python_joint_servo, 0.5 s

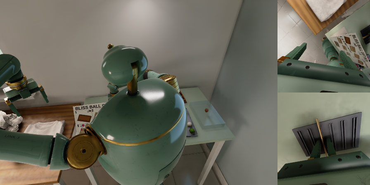R joints 70 35 -89 75 -132 87 57, 516 -235 33, 0 0 -100, -64 -77 0, 20. L joints 137 51 -112 101 160 -121 88, 425 277 433, 0 0 -100, 0 -100 0, 110. Torso joints 415. Base. Camera -295 303 891, 56 -56 -61, -72 -69 -3
right.servo_j([1.217, 0.607, -1.550, 1.302, -2.301, 1.512, 0.994])
right.gripper.move(0.020)
left.servo_j([2.397, 0.884, -1.954, 1.755, 2.785, -2.109, 1.536])
left.gripper.move(0.110)
torso.move(0.415)
base.move(0.000, 0.000, 0.000)

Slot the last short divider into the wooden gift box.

right.servo_j([1.218, 0.606, -1.550, 1.302, -2.300, 1.513, 0.993])
right.gripper.move(0.000)
